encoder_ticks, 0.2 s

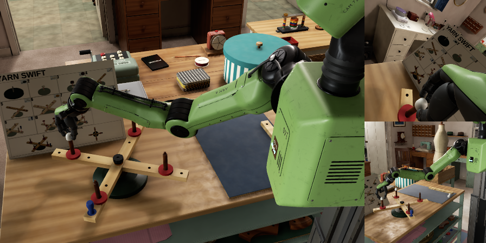R joints 41 24 62 -73 32, 656 -434 164, 0 1 -100, 73 -68 0, 22, tips 15 29 124, 24 67 126, 6 65 126, -10 43 55. Torso joints 845. Base. Camera 331 543 947, -3 -80 -60, -100 3 1
2514,2324,2754,1218,2410,22,15,29,124,24,67,126,6,65,126,-10,43,55,845,0,0,2048

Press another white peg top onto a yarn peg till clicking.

2520,2327,2767,1199,2409,20,15,31,124,24,63,126,6,63,126,-10,40,64,845,0,0,2048
